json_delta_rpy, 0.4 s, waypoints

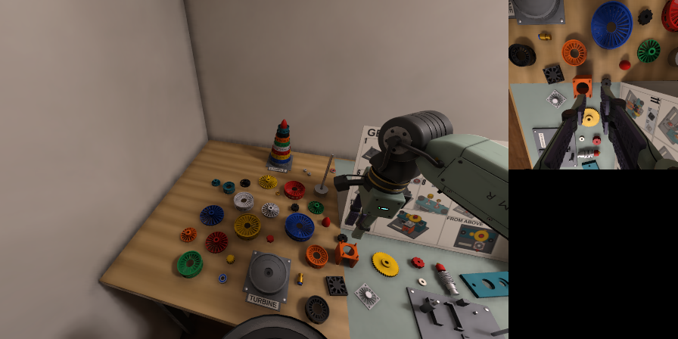R 552 -150 118, 0 0 -100, 100 -2 0, 22. Base. Camera 238 21 522, 73 18 -65, 24 -97 0

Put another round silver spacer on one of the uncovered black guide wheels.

{"arm": {"position": {"x": -0.4, "y": -0.3, "z": -0.1}, "rotation": {"roll": 0.3, "pitch": 0.1, "yaw": 0.2}}, "base": {"forward": 6.8, "left": 27.8, "turn_left": -0.1}}
